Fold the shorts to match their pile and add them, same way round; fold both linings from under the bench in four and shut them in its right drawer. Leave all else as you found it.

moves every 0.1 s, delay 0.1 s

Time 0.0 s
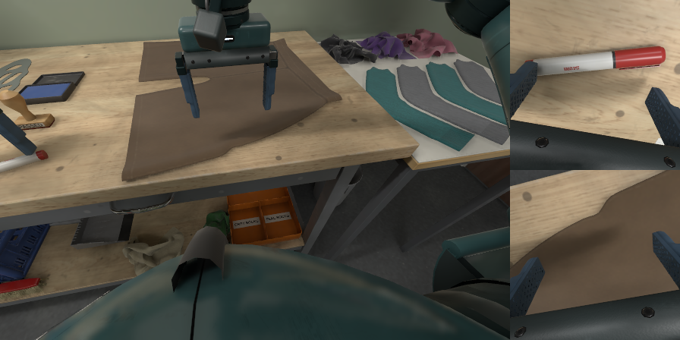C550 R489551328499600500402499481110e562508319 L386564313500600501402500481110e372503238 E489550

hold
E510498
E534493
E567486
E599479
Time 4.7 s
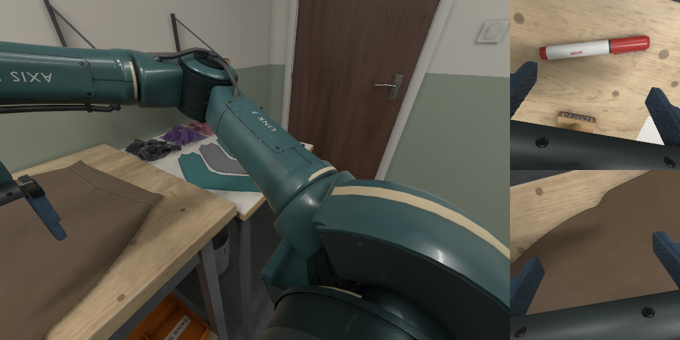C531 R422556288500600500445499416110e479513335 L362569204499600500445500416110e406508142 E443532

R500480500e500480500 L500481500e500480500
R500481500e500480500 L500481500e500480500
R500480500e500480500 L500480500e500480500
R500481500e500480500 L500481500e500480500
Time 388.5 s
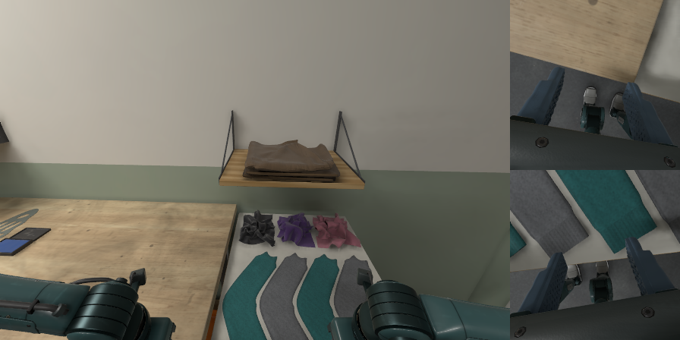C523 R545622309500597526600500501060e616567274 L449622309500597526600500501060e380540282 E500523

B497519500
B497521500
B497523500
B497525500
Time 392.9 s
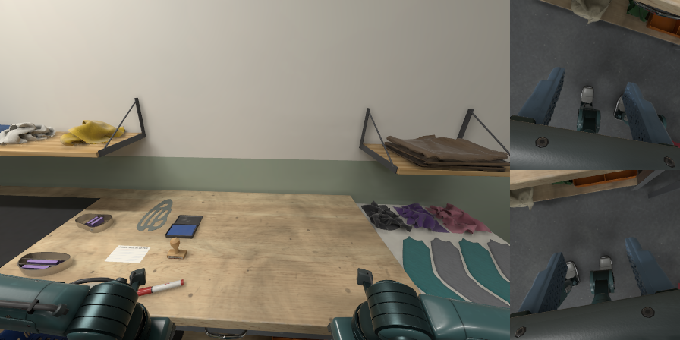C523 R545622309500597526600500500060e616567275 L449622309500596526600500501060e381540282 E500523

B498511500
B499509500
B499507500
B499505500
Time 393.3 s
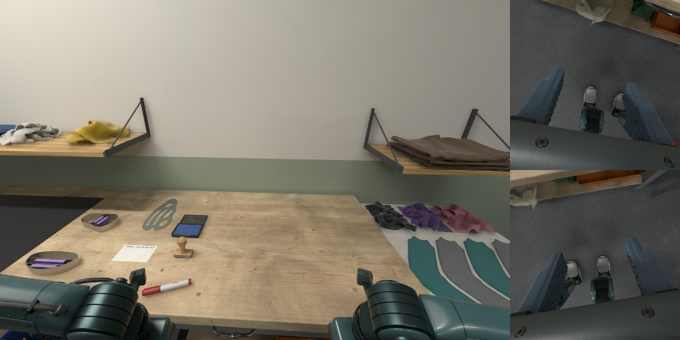C523 R545622309500597526600500500060e617567275 L449622309500597526600500501060e381540282 E500523

B500503500
hold
hold
hold
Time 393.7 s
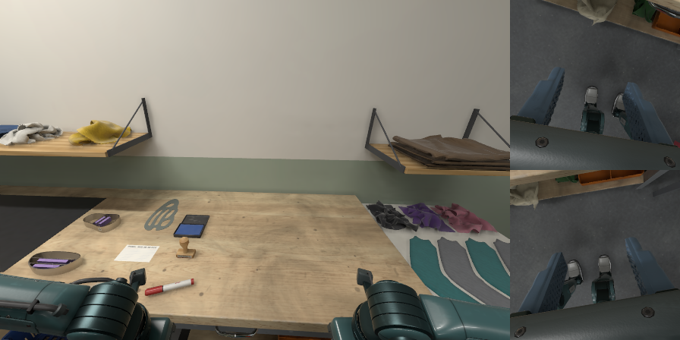C523 R545622309500597526600500500060e617567274 L449622309500597526600500501060e382540282 E500523

hold
hold
E500514
E500541
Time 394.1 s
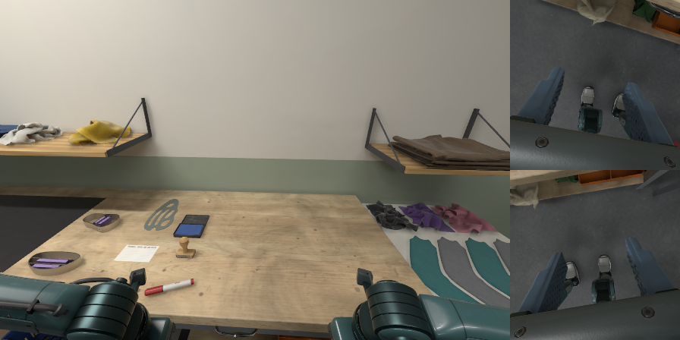C523 R545622309500597526600500501060e617567274 L449622309500597526600500501060e381540282 E500523

E500571
E500590
E500587
E500563
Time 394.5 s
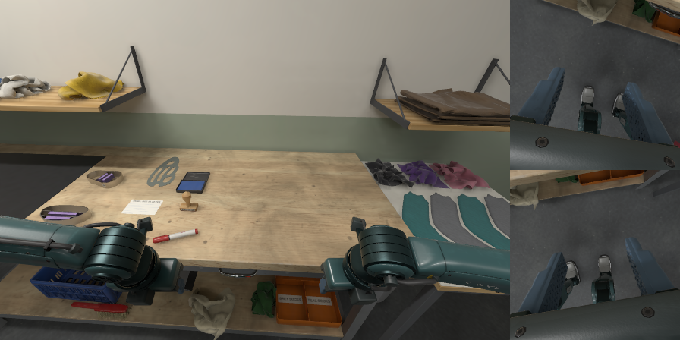C536 R545617311500597526600500501060e617561276 L449617310500597526600500501060e381534283 E500537

hold
hold
hold
hold
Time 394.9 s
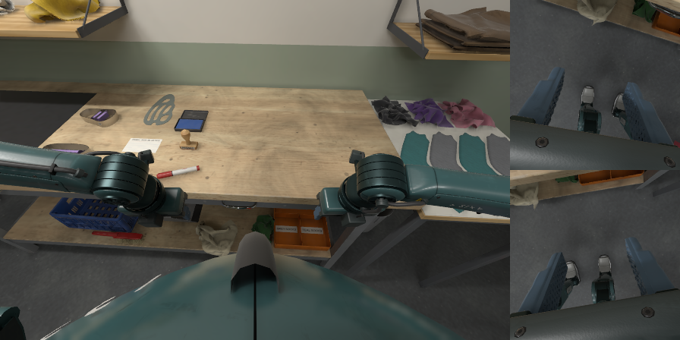C549 R545612313500597526600500501060e617557279 L449612313500597526600500501060e381530285 E500549

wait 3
R500501500 L500501500
R500504500e500504500 L500504500e500504500
R500507500e500507500 L500507500e500507500
R500510500e500511500 L500510500e500510500
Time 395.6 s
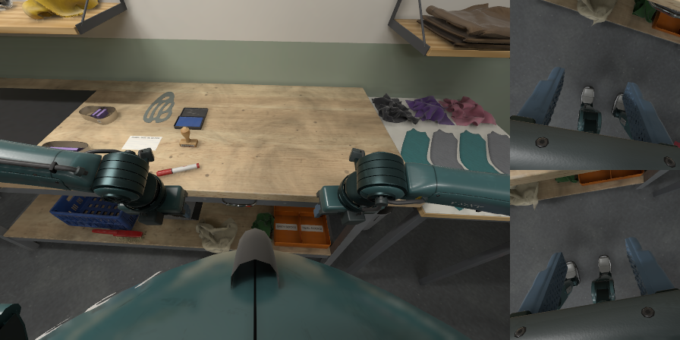C549 R545613313500597526600500501060e617556279 L449612313500597526600500501060e381530286 E500549

R500513500e500513500 L500513500e500513500
R500517500e500517500 L500517500e500517500
R500519500e500519500 L500519500e500520500
R500522500e500521500 L500522500e500521500
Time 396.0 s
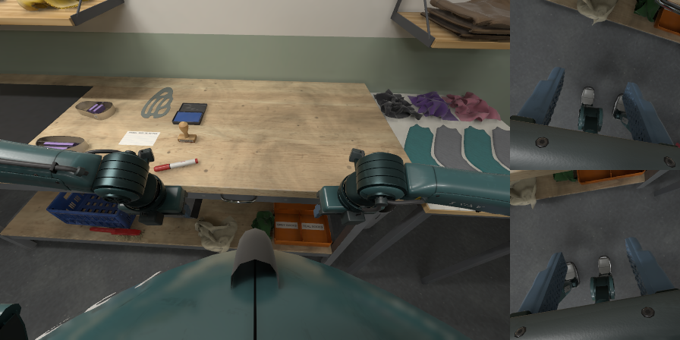C549 R545613313500597526600500501060e617557279 L449613313500597526600500501060e381530286 E500549

R500525500e500523500 L500525500e500523501
R500526500e500524500 L500526500e501524501
R500524500e500523500 L500524500e500524500
R500522500e500523500 L500522500e500523500
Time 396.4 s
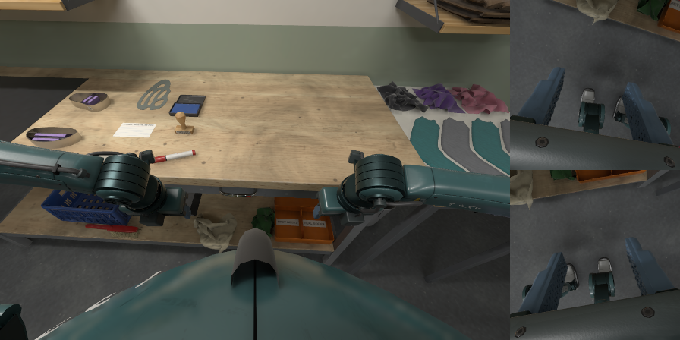C549 R545614313499597526600500501060e617557279 L449614313500597526600500501060e382531286 E500549

R500522500e500523500 L500522500e500522500
R500524500e500523500 L500523500e500523500
R500523500e500522500 L500523500e500523500
R500522500e500522500 L500522500e500522500
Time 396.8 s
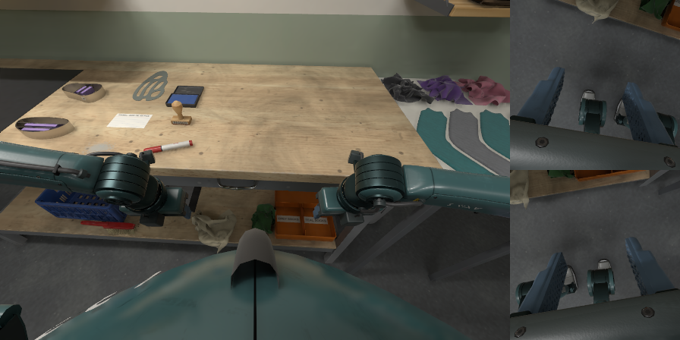C549 R545614314500597526600500501060e617557279 L449614313500597526600500501060e382531286 E500549

R500522500e500522500 L500522500e500522500
R500521500e500521500 L500520500e500521500
R500519500e500520500 L500519500e500520500
R500520500e500520500 L500521500e500520500
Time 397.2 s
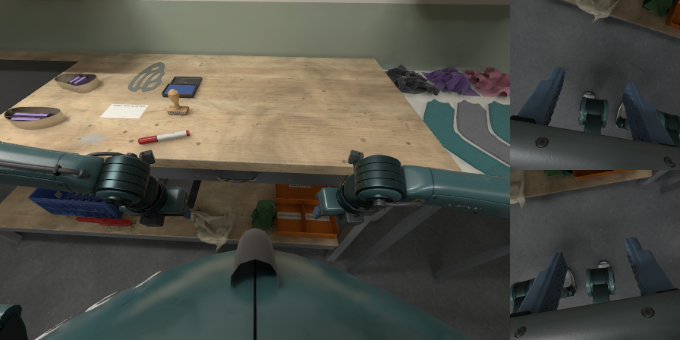C549 R545614314500597526600500501060e617558279 L449614313500597526600500501060e382531286 E500549

R500521500e500521500 L500521500e500521500
R500520500e500521500 L500520500e500520500
R500521500e500521500 L500521500e500521500
R500521500e500521500 L500521500e500521500
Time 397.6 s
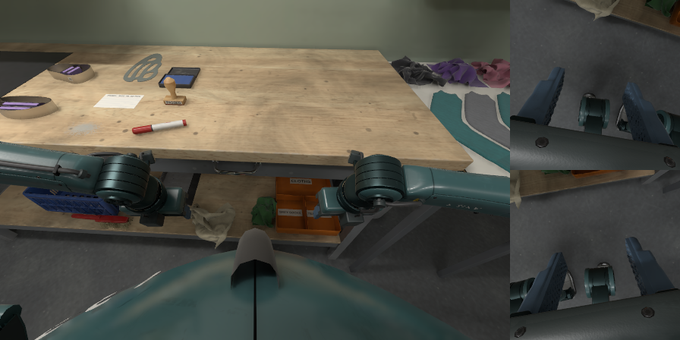C549 R545614313500597526600500501060e617556279 L449614313500597526600500501060e382530286 E500549

R500520500e500521500 L500520500e500521500
R500519500e500520500 L500519500e500520500
R500520500e500519500 L500519500e500520500
R500520500e500519500 L500520500e500519500
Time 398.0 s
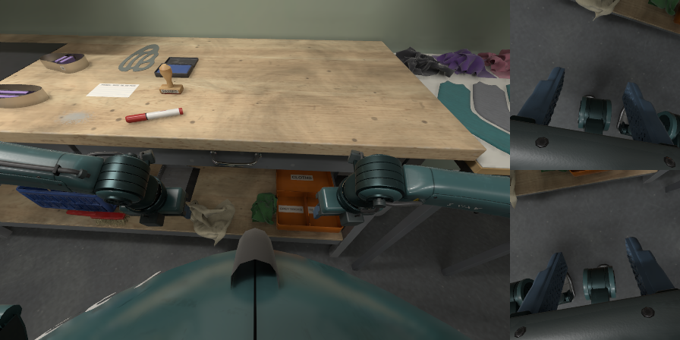C549 R545614314500597526600500501060e617557279 L449614313500597526600500501060e382530286 E500549

R500519500e500520500 L500520500e500520500
R500520500e500520500 L500521500e500521500
R500521500e500520500 L500520500e500520500
R500520500e500520500 L500519500e500519500
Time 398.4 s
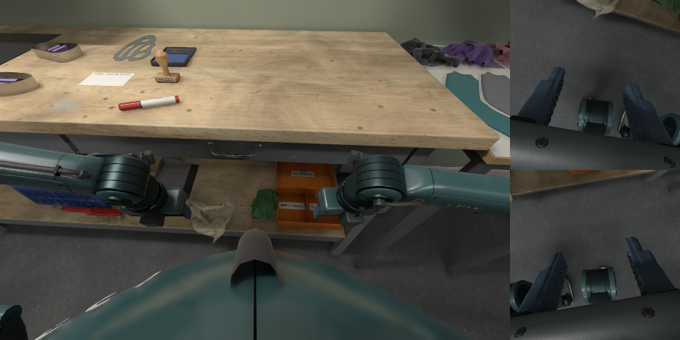C549 R545614314500597526600500501060e617558279 L449614313500597526600500501060e382531286 E500549

R500520500e500520500 L500520500e500520500
R500519500e500520500 L500520500e500520500
R500520500e500520500 L500520500e500520500
R500520500e500520500 L500520500e500520500
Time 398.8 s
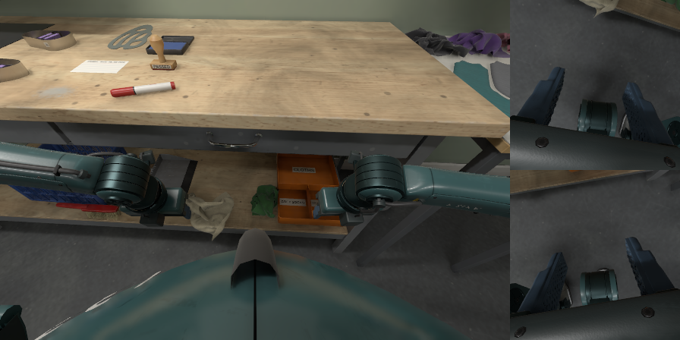C549 R545614314500597526600500501060e617558279 L449614313500597526600500501060e382531286 E500549

R500520500e500520500 L500520500e500520500
R500519500e500519500 L500519500e500519500
R500518500e500519500 L500518500e500519500
R500519500e500519500 L500519500e500519500
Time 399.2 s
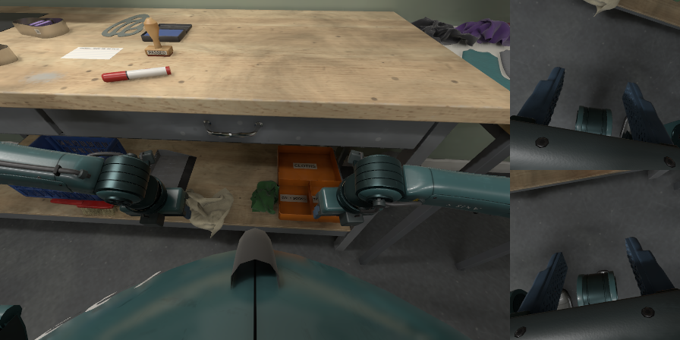C549 R545614314500597526600500501060e617558279 L449614313500597526600500501060e382531286 E500549

R500520500e500519500 L500519500e500519500
R500518500e500518500 L500518500e500518500
R500518500e500518500 L500518500e500518500
R500518500e500518500 L500519500e500519500
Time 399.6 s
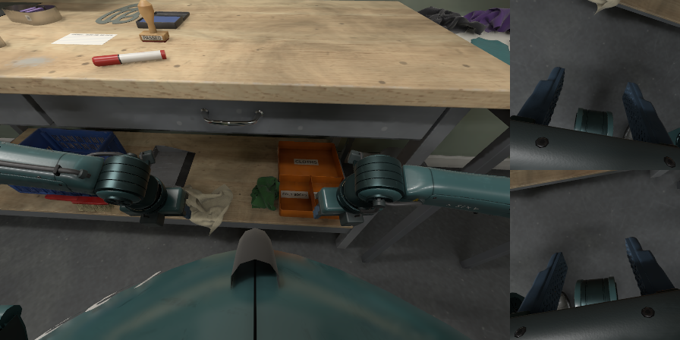C549 R545614314500597526600500501060e617557279 L449614313500597526600500501060e382530286 E500549

R500519500e500519500 L500519500e500519500
R500517500e500518500 L500516500e500518499
R500514500e501516501 L500513500e499516499
R500510500e501513501 L500510500e499512499
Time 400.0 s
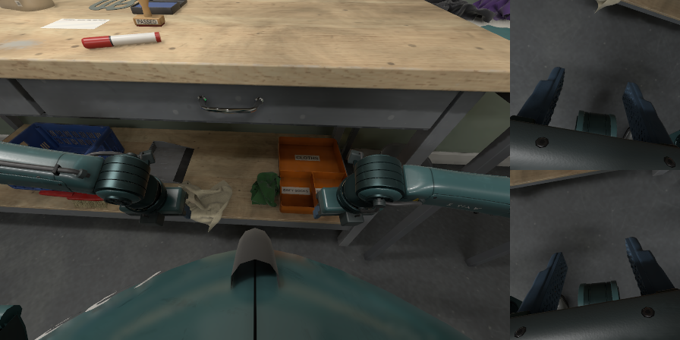C549 R545613314500597526600500501060e617557279 L449613313500597526600500501060e381531286 E500549

R500506500e500509500 L500507500e500508499
R500503500 L500504500
hold
hold
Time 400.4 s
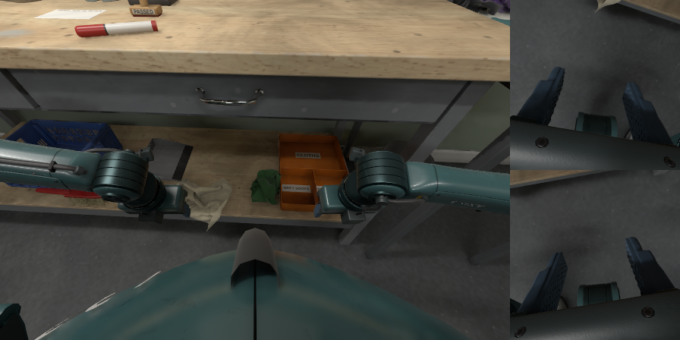C549 R545612313500597526600500501060e617557279 L449612313500597526600500501060e381530286 E500549

hold
R500501500 L500501500
R500505500e500505500 L500506500e500505500
R500513500e500513500 L500513500e500513500
R500521500e500519500 L500520500e500520500
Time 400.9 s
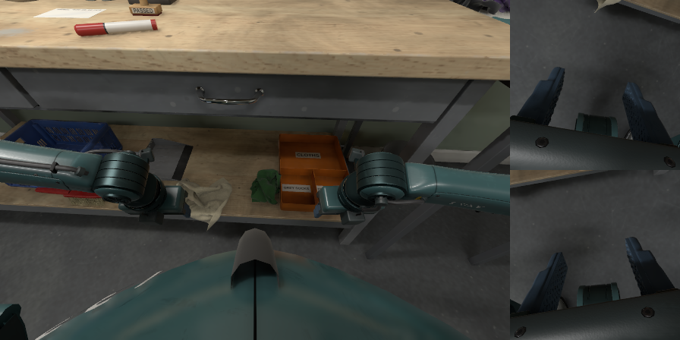C549 R545613313500597526600500501060e617557279 L449613313500597526600500501060e381530286 E500549

R500526500e500522500 L500525500e501523501
R500526500e500523500 L500526500e501524501
R500523500e500523500 L500524500e500523500
R500522500e500523500 L500522500e500522500
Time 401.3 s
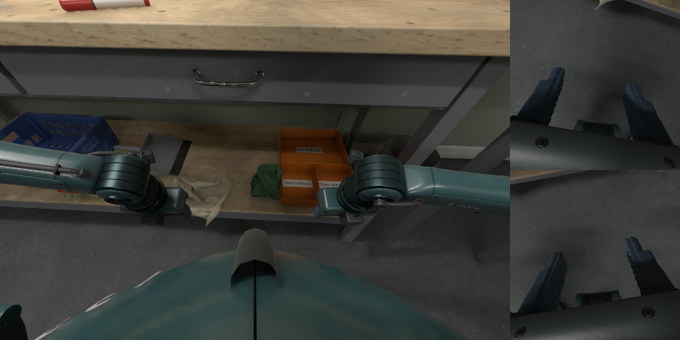C549 R545614313500597526600500501060e617557279 L449614313500597526600500501060e382531286 E500549

R500522500e500523500 L500521500e500522500
R500521500e500522500 L500520500e499522499
R500515500e500519500 L500515500e499519498
R500507500e501511500 L500508500
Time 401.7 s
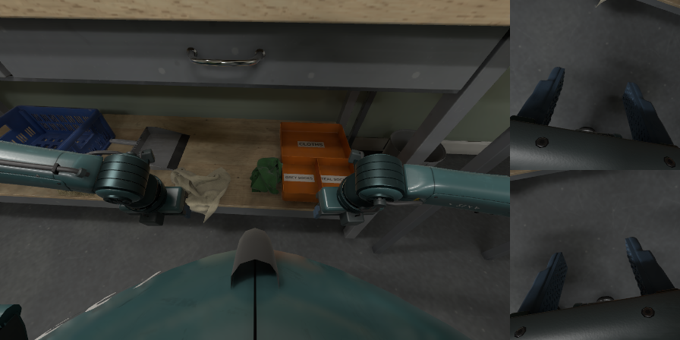C549 R545613313500597526600500501060e617557279 L449613313500597526600500501060e381531286 E500549

Re500501501 L500502500
hold
hold
hold
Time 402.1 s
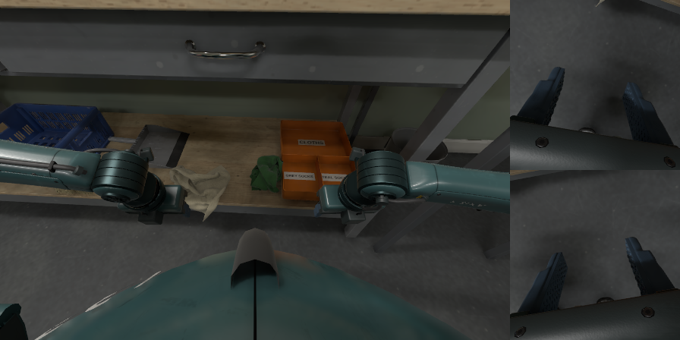C549 R545612314500597526600500501060e617556279 L449612313500597526600500501060e381530285 E500549

hold
E500492
E500479
E500471
hold
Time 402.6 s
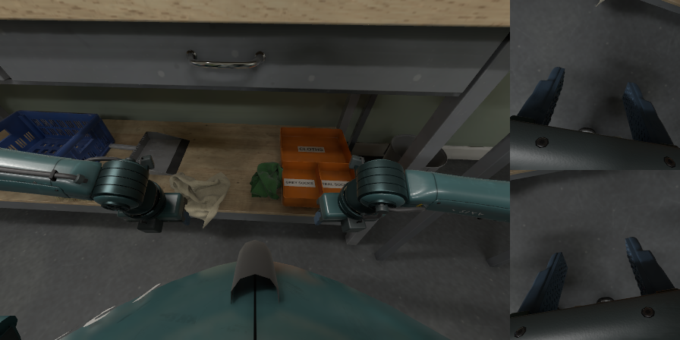C546 R545613313500597526600500501060e617557278 L449613312500597526600500501060e381531285 E500547

hold
hold
hold
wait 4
L500501503500499500500
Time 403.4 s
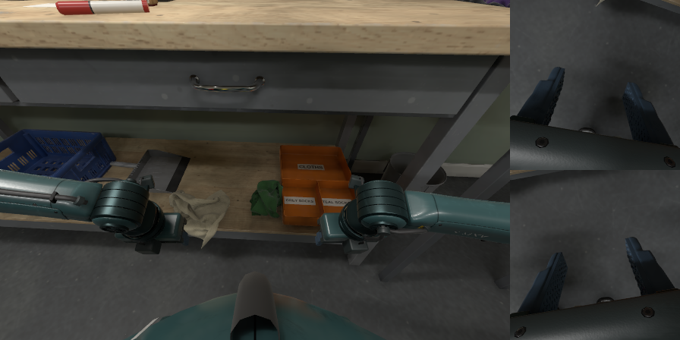C543 R545614312500597526600500501060e617559278 L449614311500597526600500501060e381532284 E500543

L501501509501497500500
L503501518502495500500
L505502527504493499500e507509509
L507503534505490498500e509514511
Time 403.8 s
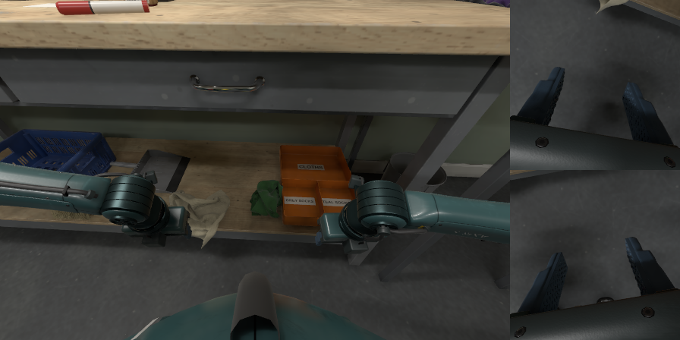C543 R545614312500597526600500501060e617559278 L450615319498596529600499508060e384534287 E500543

L509503539505487498500e513515515
Re501498500 L511503543505484497500e516518516
L513505546505482495500e518522516
L514506547504479493500e520528515
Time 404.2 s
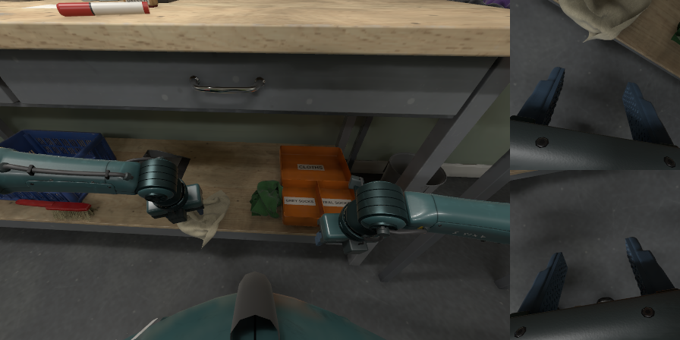C543 R545614312500597526600500501060e617558278 L455616337496594535595493531060e390542294 E500543

L514507546503477492500e522529514
L513511542502475491500e523530512
L512515537500474491500e524534509
L510519531498472491500e525537506
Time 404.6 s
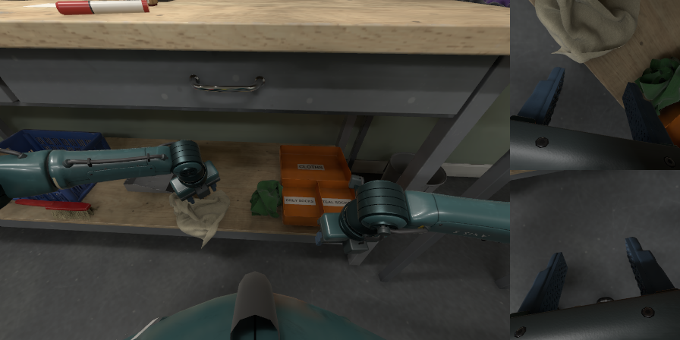C543 R545614312500597526600500501060e617558278 L460621356494594534576482563060e401555299 E500543

L506525523495472490500e525536503
L503530515493472491500e524535499
L501533507492472492500e523533497
L500535500491474493500e521531495
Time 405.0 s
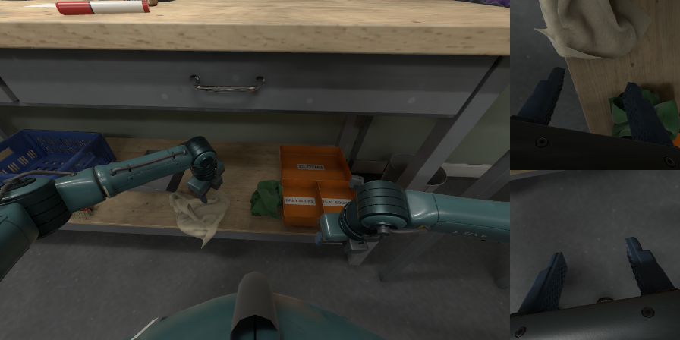C543 R545614312500597526600500501060e617558278 L462633363495598522540482590060e411570300 E500543

L499535495490477494500e519528493
L499533491490480495500e517523493
L499530488491483496500e514519493
L499524488493487497500e510515494
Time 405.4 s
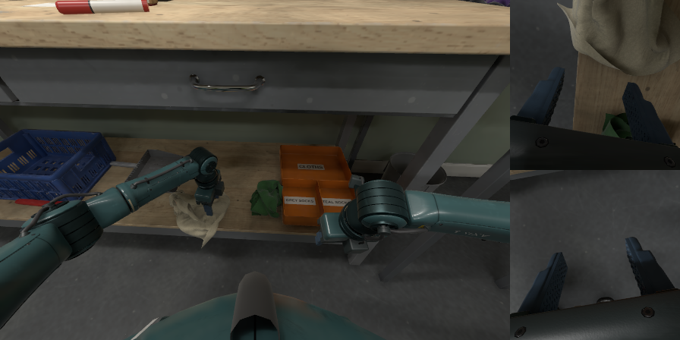C543 R545614312500597526600500501060e617558278 L461646360498600507512493599060e418579297 E500543

L500516491495491499500e507510496
L500509495497495500500e505505498
hold
hold
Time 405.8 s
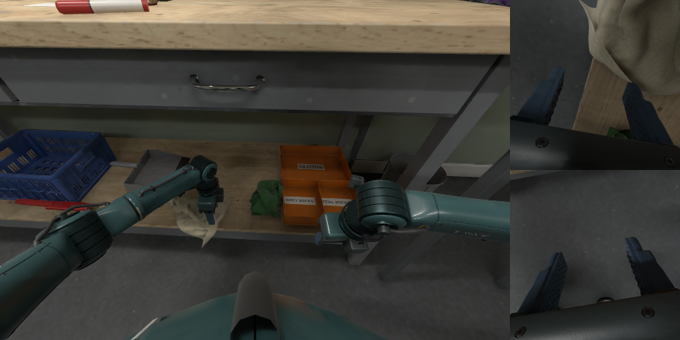C543 R545614312500597526600500501060e617558278 L461653357500600500500500600060e421584295 E500543

L500500500500500500500
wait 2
R499501501500499500500
R498503503500496499500e498505501
R497506505499492498500e495507503
R495509508498489497500e492509506
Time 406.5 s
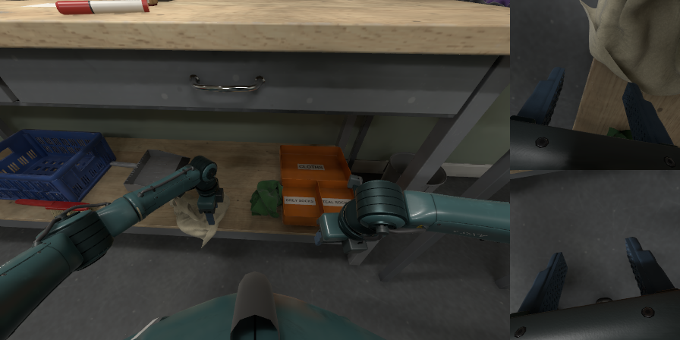C543 R545615313499597526600500503060e617559278 L461653357500600500500500600060e421584295 E500543

R492511511499485496500e490510508
R491514512498482495500e488512509
R490516512497479495500e486514509
R488519513497476495500e485516509
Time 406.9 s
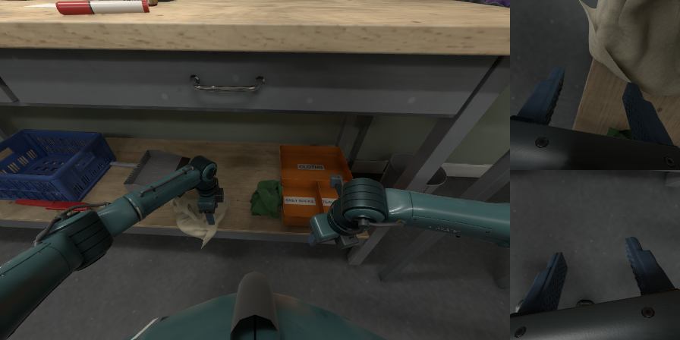C543 R541621318500597522596493529060e611565282 L461653357500600500500500600060e421584295 E500543

R486521513497474495500e483518509
R484522512497473495500e480519509
R484523511496472495500e479520508
R484525509496471495500e478520506
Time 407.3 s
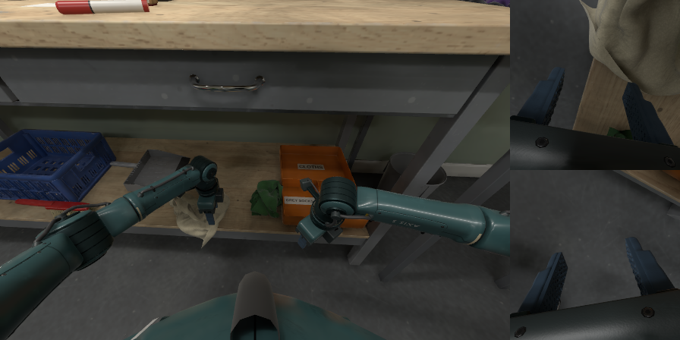C543 R535630323500599517576489564060e603573286 L461653357500600500500500600060e421584295 E500543

R483525507496471496500e478520505
R483524505495472497500e478519504
R483524503495474498500e479518502
R484522501496476498500e480516500
